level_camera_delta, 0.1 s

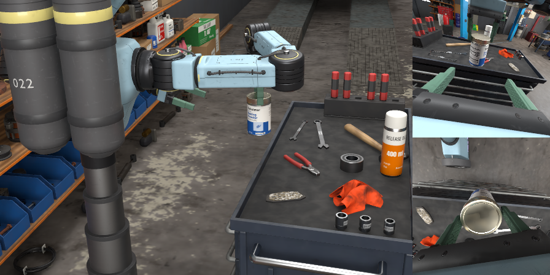R 149 596 1746, 1 100 -1, -1 1 100, 84. L -57 615 1794, 91 29 -29, -31 4 -95, 110. Camera 1709, -2 39 92, 100 4 0

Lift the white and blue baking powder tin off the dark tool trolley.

R456497505500500501490 L506513498496499497500
